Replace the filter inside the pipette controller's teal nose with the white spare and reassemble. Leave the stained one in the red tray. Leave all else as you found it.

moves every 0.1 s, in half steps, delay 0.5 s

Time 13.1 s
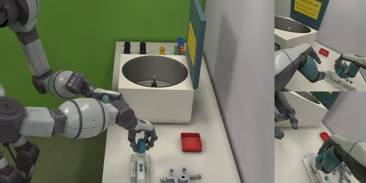C532 R510783590500600499577501564028t522532653i531581654m505582654e398697517 L487771623544561434417500444021t522471653i523413655m509446593e382789730

R502496501500404500500e575510570
R502496501500392500500
R502496501499384502500e598492604
R501496503499380502500
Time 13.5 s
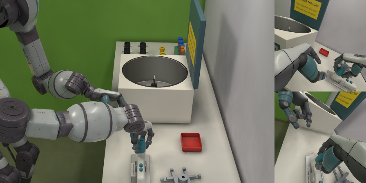C532 R510783590500600500542500591028t522532653i531581654m505582654e403703522 L487771623544561434417500444021t522471653i523413655m509446593e382789730

R503496504499380502500t501533489e592476617
R503496504499380502500
R503496504496388503500
R502496505496426503500e538482559
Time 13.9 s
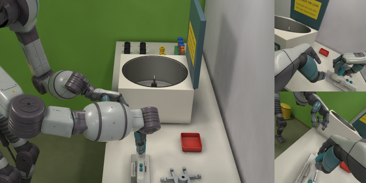C532 R510783589501600500476500597028t522533653i531581654m505582654e419705538 L487771623544561434417500444021t522471653i523413655m509446593e382789729

R499496506496468503500
hold
hold
hold
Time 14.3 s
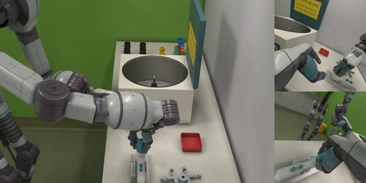C532 R510783589501600502412500548028t522533653i531581654m505582654e433701558 L488771623544561434417500444021t522471653i523413655m509446593e382788730

R498496504500496500500t500517496i499489497m501495499
R497496501500494500500t501500500i500499500m500499500
R497498501500492500500t500499500i500501500m500501500
R499498502500492500500
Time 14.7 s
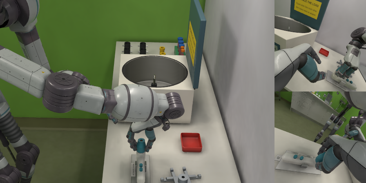C532 R510783589500600500404500527028t522533653i531581654m505582654e436699561 L488771623544561434417500444021t522471653i523413655m509446593e382789730

R499498502500494500500t500501500i500501500m500501500
R499498502500494500500t499500500i500501500m500502500
R500500500500498500500t499496500i500505500m500505500
R500500500500510500500t499496499i499507500m500506500
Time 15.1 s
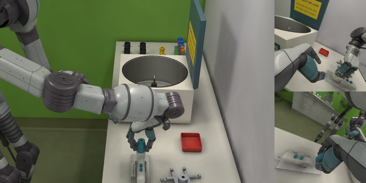C532 R510783589500600500403500524031t522531653i531582655m505582654e436699561 L488771623544561434417500444021t522471653i523413655m509446593e382789730

R497500501500550500500t499496499m501505500
R497500501500590500500t499499500i499503500e465516445
R497500496502614501500
R499498497502618501500e428518398
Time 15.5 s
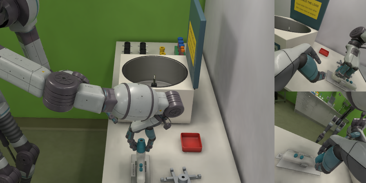C532 R510783589500600500402500520034t522529654i531583655m505584654e436699561 L488771623544561434417500444021t522471653i523413655m509446593e382789730

R497502501503620499500t500501500
R500498504503620499500e405512386
R501494503504614497500
R502494501504608497500e410492411
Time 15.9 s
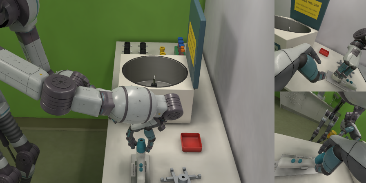C532 R510783589500600499418501557044t521525653i530590655m506590654e430702552 L488771624544561434417500444021t522471653i523413655m509446593e382788730

R499500502504594497500e427478426
R501498503504580497500
R501500503502572496500e459464457
R502500501502568496500
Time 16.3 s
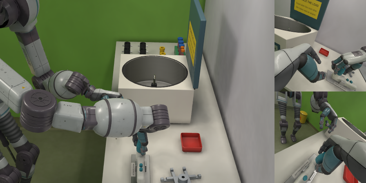C532 R510783590499600498487502599043t521526653i530590655m506590654e413704531 L488771623544561434417500444021t522471653i523413655m509446593e383789730

R502496501502562496500
R499500502501556498500e493454483
R499500502501552498500
R502498501501552498500e499470493
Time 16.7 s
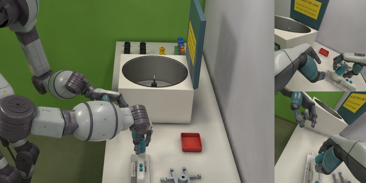C532 R510783590499600499547502588043t521526653i530590655m506590654e402699520 L487771623544561434417500444021t522471653i523413655m509446593e382789730

R500502500500554500500
R502500501500558500500
R502500501500562500500
R502500501498564499500
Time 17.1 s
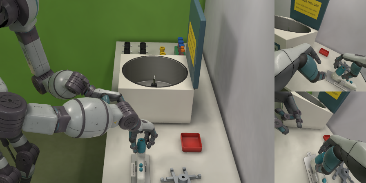C532 R510783590499600499579501561043t521526653i530590655m506590654e400690516 L487771623544561434417500444021t522471653i523413655m509446593e382789730

R502500501498576499500e514538520
R502500501498590499500
R503500499498602499500e546540547
R502502501497610501500
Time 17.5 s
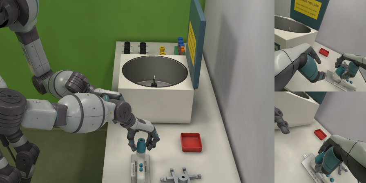C532 R510783590499600500596501527043t521526653i530590655m506590654e399692516 L487771623544561434417500444021t522471653i523413655m509446593e382789730

R503502499497616501500e572540580
R502502501496620503500
R500500500496598503500t500504500i500497500m500497500e561534579
R496504503496558504500t500501500i500495500m500496500
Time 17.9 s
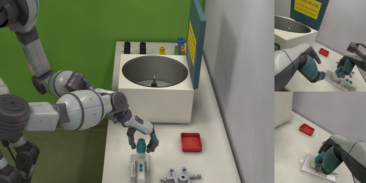C532 R511782590500600501596500472043t521526653i530590655m506590654e404700521 L487771623544561434417500444021t522471653i523413655m509446593e382788730

R496502498496526503500m500496500
R498500499499512502500i500495500m500496500
R498502499499508502500i500495500m500496500
Ri500495500m500496500
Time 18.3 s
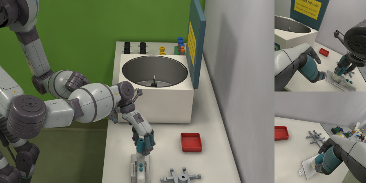C532 R512782589501600501547501412044t521526653i530590655m506590654e416709537 L488771623544561434417500444021t522471653i523413655m509446593e382788730

R499502502499502502500i500495500m500496500
R500502500500498500500i500500499m500496500
R499500502500472500500i500501500m500499500
R499500502500430500500t501508499i500495499e463470444
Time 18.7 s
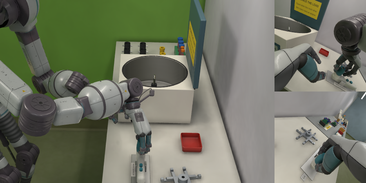C532 R511783589501600500529500404037t521526653i530584655m506585654e419710540 L487771623544561434417500444021t522471653i523413655m509446593e382789730

R499500502502396501500t501513498i500491498m500498499
R497498501503382499500t501515497i500489497m500496498e432452413
R497498501503382499500t501516497i500489497m500495498
R497496501503386499500t501517496i499488496e435454432
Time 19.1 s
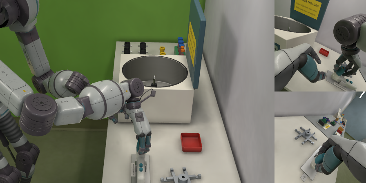C532 R512783589500600500529500404034t521526653i530581654m506581654e418710539 L488771623544561434417500444021t522471653i523413655m509446593e382789730

R497496501503396499500i499488497
R496496498503410499500e465458463
R496498498504424500500e483456476
R498496499504432500500e500442487
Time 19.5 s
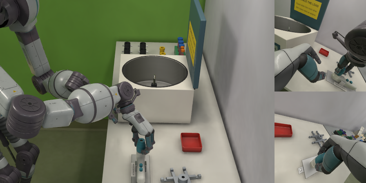C532 R511783590499600499584500446031t522529653i530580654m506581654e407701524 L487771623544561434417500444021t522471653i523413655m509446593e382789730

R499496497504438500500
R499496497503444499500
R499496497502448501500
R499496497502450501500e510496507
